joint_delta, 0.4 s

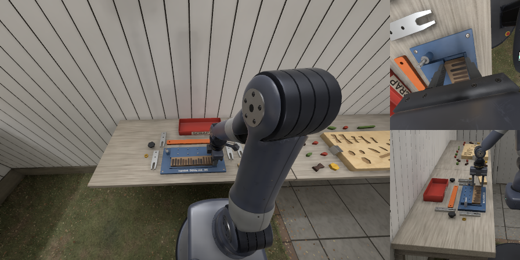R joints -7 23 117 0 40 97, 364 35 51, 0 0 -100, -100 -1 0, 49. Torso joints 499. Base. Camera 19 151 673, 66 -3 -75, -4 -100 0

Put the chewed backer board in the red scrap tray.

R502465488503547499490 B500500500
